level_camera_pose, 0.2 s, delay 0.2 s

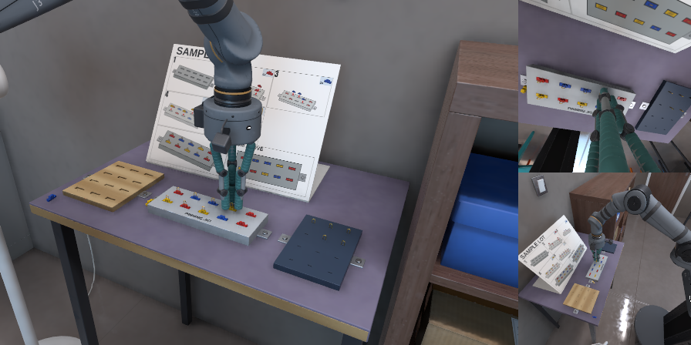R -36 402 645, 0 100 0, 82 0 57, 13. Base. Camera 441, 2 46 89, 100 -4 0
R491600411500600500582500557013 B500500500

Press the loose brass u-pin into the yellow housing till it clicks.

R490598411
